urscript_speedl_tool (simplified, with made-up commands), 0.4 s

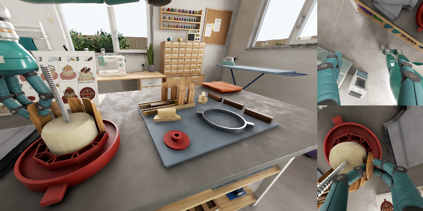R -298 124 228, 1 100 1, -100 1 1, 8, tips 0 -12 145, 12 13 146, -12 13 146. L -402 -111 -232, 0 100 0, 74 0 67, 126, tips 0 75 145, 12 -74 147, -12 -74 147. Base. Head -42 26. Camera 1070, 0 44 90, 100 0 0

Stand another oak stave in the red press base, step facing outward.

right: speedl(in_tool([0.000, 0.000, 0.020, 0.00, 0.00, 0.00]), a=5)
right: rq_move(255)
right: set_thumb([0.000, -0.023, 0.011])
right: set_index([0.000, 0.017, 0.008])
right: set_middle([0.000, 0.020, 0.010])
left: speedl(in_tool([0.000, 0.000, 0.000, 0.00, 0.00, 0.00]), a=5)
left: rq_move(0)
left: set_thumb([0.000, 0.000, 0.000])
left: set_index([0.000, 0.000, 0.000])
left: set_middle([0.000, 0.000, 0.000])
set_base([0.000, 0.000, 0.000])
set_head([0.00, 0.00])
